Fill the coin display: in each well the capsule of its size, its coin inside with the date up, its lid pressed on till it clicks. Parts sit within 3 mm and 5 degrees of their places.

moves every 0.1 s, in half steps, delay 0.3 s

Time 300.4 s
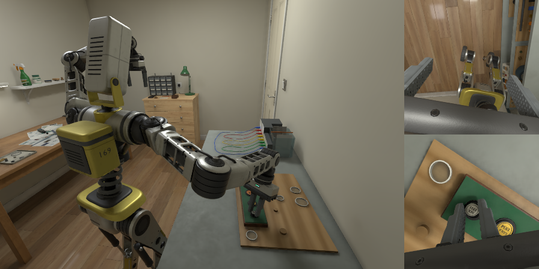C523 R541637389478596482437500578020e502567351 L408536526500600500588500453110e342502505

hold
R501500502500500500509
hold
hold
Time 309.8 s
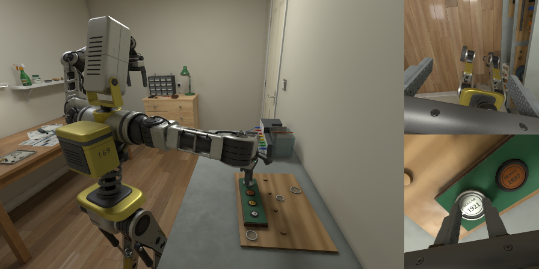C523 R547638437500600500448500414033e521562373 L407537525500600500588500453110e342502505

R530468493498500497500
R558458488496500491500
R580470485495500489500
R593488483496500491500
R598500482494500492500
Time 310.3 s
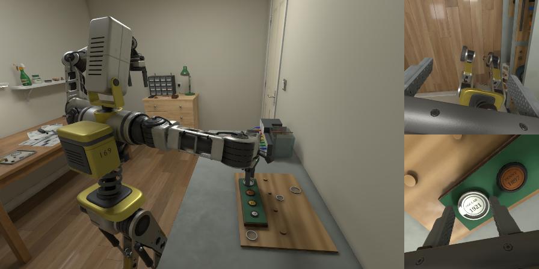C523 R550635436501600499449500414053e521562373 L408537526500600500588500453110e342502505

R598500482493500490500
R596500483495500489500
R596502483495500489500
R593512483495500489500e519492558 Le500500500
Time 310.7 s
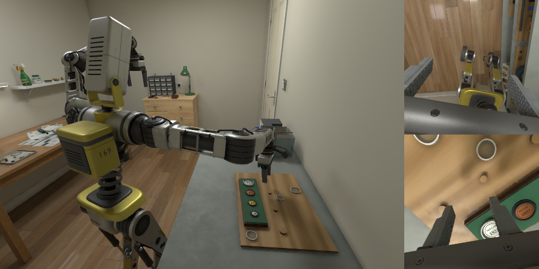C523 R571631432508600495448500414053e525561380 L408536525500600500588500453110e342502505

R586522483495500489500
R561528489495500489500
R530538493493498490500
R510526497
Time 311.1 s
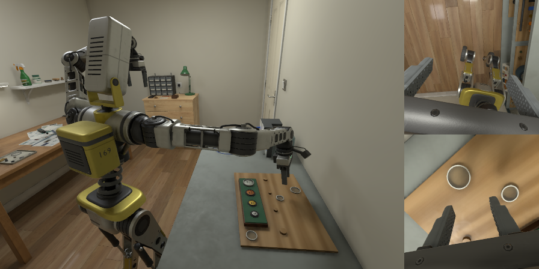C523 R589632429514599491448500414053e528561388 L408536525500600500588500453110e342502505

hold
hold
R500500500
R501502502
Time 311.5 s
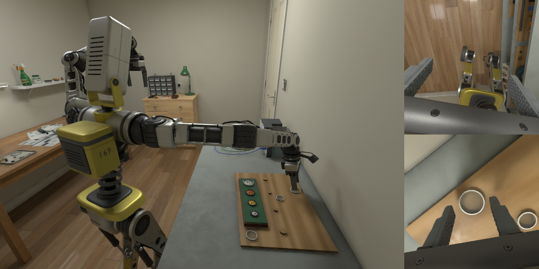C523 R598638427520597488449500414053e530562396 L408536526500600500588500453110e342502505

R501516502
R502528499
R502528499
R501520502
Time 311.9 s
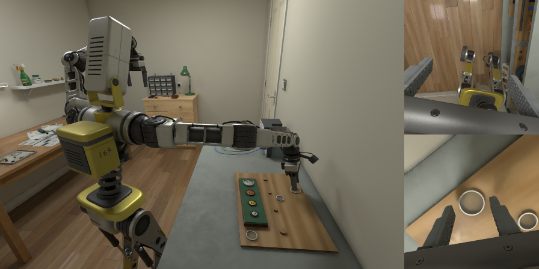C523 R598638427520597488449500414053e530562396 L408536526500600500588500453110e342502505

hold
R498504501
hold
R500500500500502500479
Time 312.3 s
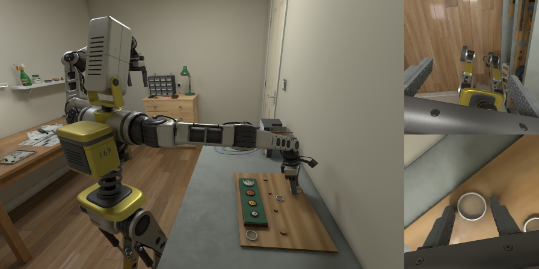C523 R598643427520597488449500414053e530563398 L408536526500600500588500453110e342502505

hold
R500500500
hold
hold
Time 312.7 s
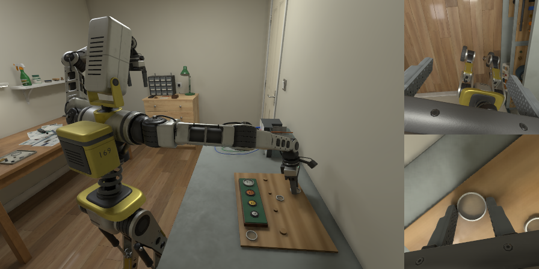C523 R598644427520597487448500414042e530563398 L408536526500600500588500453110e342502505

hold
R500482500
R496460498
R482442496
R463438492
R437456488
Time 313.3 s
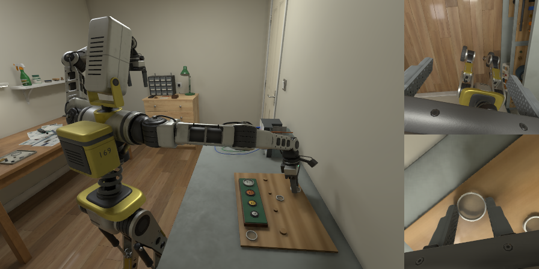C523 R598640427520597488448500414042e530562396 L408536526500600500588500453110e342502505

R415480484
R407494483500500500500
R404500483
R404502483
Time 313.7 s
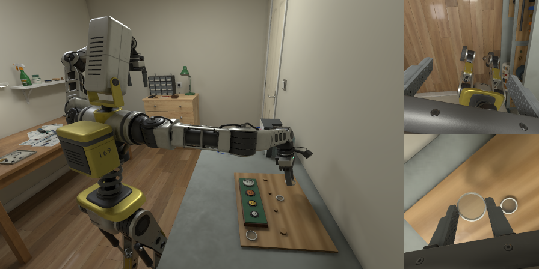C523 R588631425521597488448500414042e527561385 L408536526500600500588500453110e342502505

R404502483e462516444
R406504481e462518451
R410506484
R429510487
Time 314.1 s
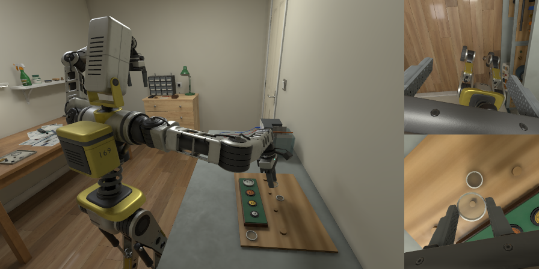C523 R565630421522597488449501414042e517564367 L408536526500600500588500453110e342502505

R453514492
R478510496
R492504499
hold
